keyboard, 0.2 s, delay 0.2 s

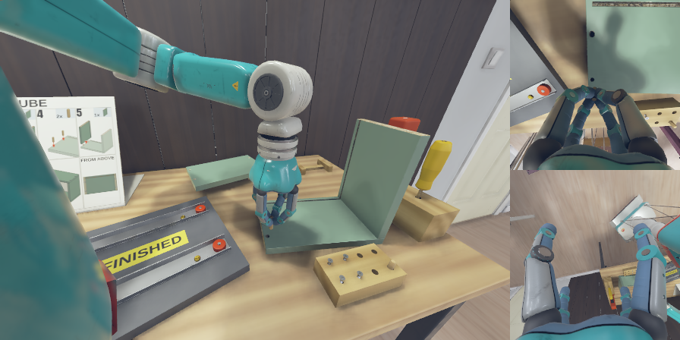R 482 -241 -258, 0 100 0, -70 0 72, 126, tips 0 -73 123, 72 0 123, 0 72 123, -72 0 123. L 32 220 253, -1 100 0, 62 1 78, 2, tips 0 7 123, 9 0 123, 0 -9 123, -7 0 123. Base. Head 46 26. Camera 288, 0 43 90, 100 0 0

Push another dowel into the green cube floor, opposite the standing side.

L> x2
